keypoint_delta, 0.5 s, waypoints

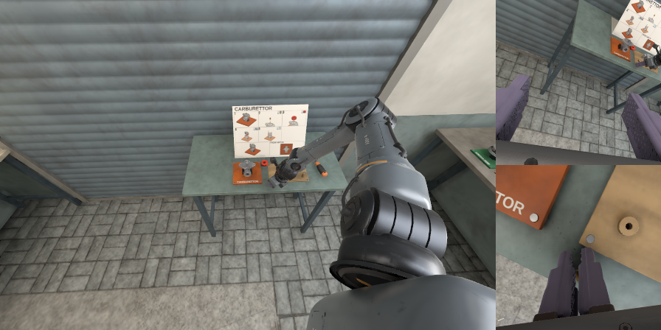R 130 840 529, -21 94 26, 79 0 62, 9. L -453 363 -135, 12 53 84, 95 -30 4, 94. Base. Head -65 52. Camera 862, 0 79 62, 100 0 0

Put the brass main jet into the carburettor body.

R481491502557507515560507472 L500500500 B500500500 E501500
